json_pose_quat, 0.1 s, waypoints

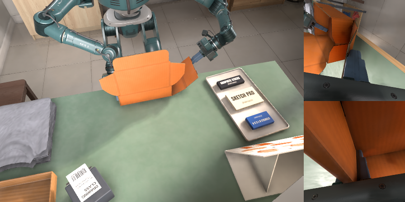R 559 -118 762, 47 2 -88, -1 100 1, 9. L 464 249 819, 11 -82 -56, -1 57 -82, 0. Base. Camera 1289 -56 1617, -62 7 -78, 18 98 -5
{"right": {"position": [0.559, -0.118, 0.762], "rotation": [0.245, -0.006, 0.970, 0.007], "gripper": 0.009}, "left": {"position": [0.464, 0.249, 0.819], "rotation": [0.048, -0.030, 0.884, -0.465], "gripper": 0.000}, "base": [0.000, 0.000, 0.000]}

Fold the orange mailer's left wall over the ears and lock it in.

{"right": {"position": [0.559, -0.117, 0.756], "rotation": [0.254, -0.008, 0.967, 0.004], "gripper": 0.000}, "left": {"position": [0.485, 0.189, 0.868], "rotation": [0.012, -0.014, 0.899, -0.438]}}
